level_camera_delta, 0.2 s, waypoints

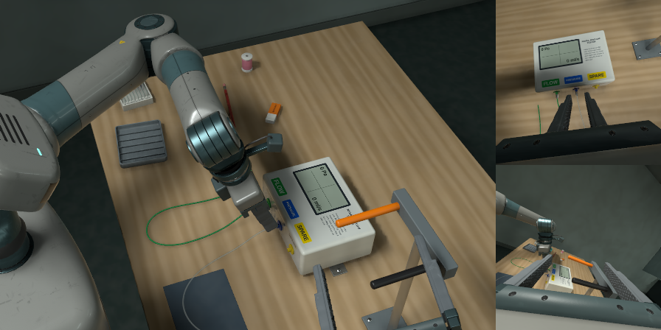R 159 726 491, -9 7 99, 93 -34 11, 128. L 29 969 758, 34 93 14, 33 2 -94, 32. Camera 1056, 0 74 68, 100 1 0

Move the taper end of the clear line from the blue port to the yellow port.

R500500500500500500500 L502512503495499513500
